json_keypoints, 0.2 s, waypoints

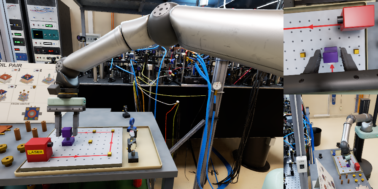R 554 -388 63, -1 30 -95, 100 2 0, 42. Camera 357 80 334, -12 -96 -27, -99 11 4
{"arm": {"points": [554.6, -423.8, 177.5, 522.7, -388.4, 63.0, 585.0, -387.1, 63.0]}}

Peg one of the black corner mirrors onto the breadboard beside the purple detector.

{"arm": {"points": [554.3, -426.6, 192.6, 522.6, -391.7, 77.9, 584.9, -390.1, 78.1]}}
